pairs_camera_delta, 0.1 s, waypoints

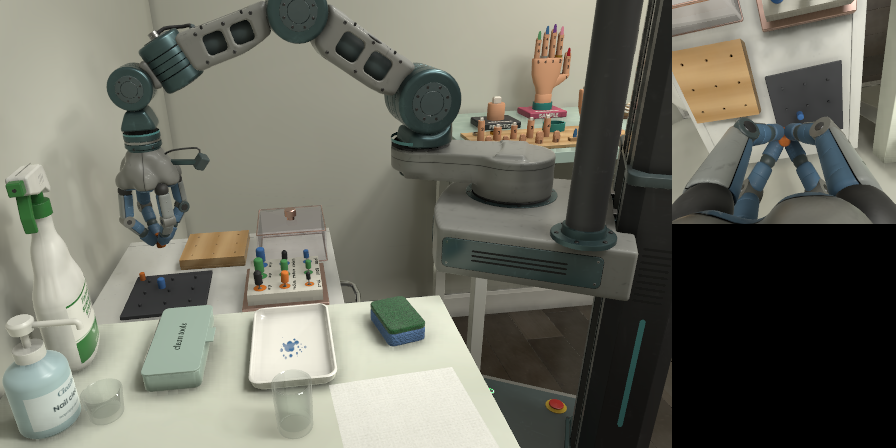R -318 18 962, 4 92 39, -76 28 -58, 9, tips 0 -13 157, 14 0 157, 0 15 157, -14 0 157. Base. Camera 485, -4 -92 -40

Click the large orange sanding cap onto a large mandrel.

position x=+55 y=-14 z=-36 rotation rx=+0.0 ry=+0.3 rz=-0.3 grip=-9 thumb thumb_x=+0 thumb_y=+22 thumb_z=-15 index index_x=-34 index_y=+0 index_z=-24 middle middle_x=+0 middle_y=-35 middle_z=-25 ring ring_x=+34 ring_y=+0 ring_z=-24 | base forward=+0 left=+0 turn_left=+0.0
